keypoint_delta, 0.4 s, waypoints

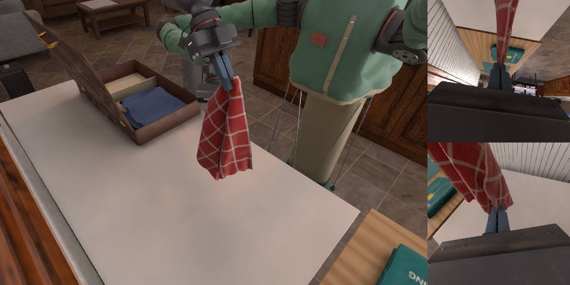R 4 468 601, -8 53 -85, -99 2 10, 2. L 39 292 520, 39 77 -51, 79 1 62, 2. Base. Camera 736, 1 67 74, 100 -1 0

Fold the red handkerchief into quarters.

R471482499526518514534517507 L513501478476525526483525531 B500500500
